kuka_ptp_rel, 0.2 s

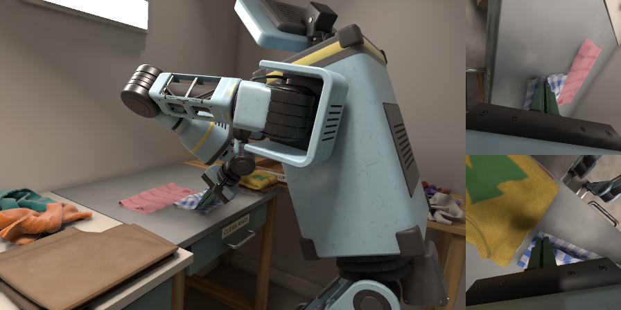R joints 105 38 -97 116 78 -82 30, 415 -139 864, -1 0 -100, -76 65 1, 3. L joints 120 15 -132 139 33 -88 57, 369 101 860, 63 0 -77, 76 15 63, 2. Torso joints 434. Base. Camera -200 792 1192, 55 -81 -19, -82 -57 7

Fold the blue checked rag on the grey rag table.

R: PTP_REL {A1 1.11, A2 0.09, A3 1.08, A4 0.31, A5 1.58, A6 -1.21, A7 -0.10}
R: GRIP(3.2)
L: PTP_REL {A1 2.57, A2 1.90, A3 1.91, A4 0.00, A5 3.84, A6 3.50, A7 -3.31}
L: GRIP(3.0)
